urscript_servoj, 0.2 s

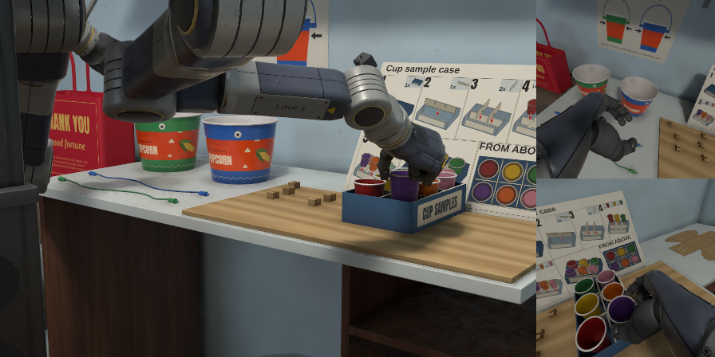R joints -73 72 98 96 -27 -42 2, 591 -5 102, 39 58 -71, 83 -55 1, 34, tips 15 13 124, 15 80 125, 6 44 71, -10 40 64, -22 39 58. L joints 76 44 -16 100 57 -96 30, 427 497 231, 49 -51 -71, -72 -69 0, 28, tips 15 -25 124, 23 -68 126, 7 -69 125, -10 -40 66, -21 -39 59. Torso joints 593. Base. Camera -352 -739 319, 65 74 -19, 75 -66 -1
servoj([-1.2764, 1.2562, 1.7163, 1.6729, -0.4739, -0.7388, 0.0336]) # right
rq_move(166) # right
set_thumb([0.015, 0.013, 0.124]) # right
set_index([0.015, 0.080, 0.125]) # right
set_middle([0.006, 0.044, 0.071]) # right
set_ring([-0.010, 0.040, 0.064]) # right
set_little([-0.022, 0.039, 0.058]) # right
servoj([1.3301, 0.7600, -0.2764, 1.7472, 0.9952, -1.6787, 0.5205]) # left
rq_move(180) # left
set_thumb([0.015, -0.025, 0.124]) # left
set_index([0.023, -0.068, 0.126]) # left
set_middle([0.007, -0.069, 0.125]) # left
set_ring([-0.010, -0.040, 0.066]) # left
set_little([-0.021, -0.039, 0.059]) # left
set_torso([0.593])
set_base([0.000, 0.000, 0.0000])

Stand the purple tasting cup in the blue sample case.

servoj([-1.2755, 1.2216, 1.7452, 1.6456, -0.4209, -0.7085, 0.0117]) # right
rq_move(173) # right
set_thumb([0.015, 0.015, 0.124]) # right
set_index([0.015, 0.079, 0.125]) # right
set_ring([-0.010, 0.040, 0.063]) # right
set_little([-0.021, 0.039, 0.058]) # right
servoj([1.3306, 0.7582, -0.2764, 1.7472, 0.9952, -1.6776, 0.5189]) # left
rq_move(181) # left
set_little([-0.022, -0.039, 0.059]) # left
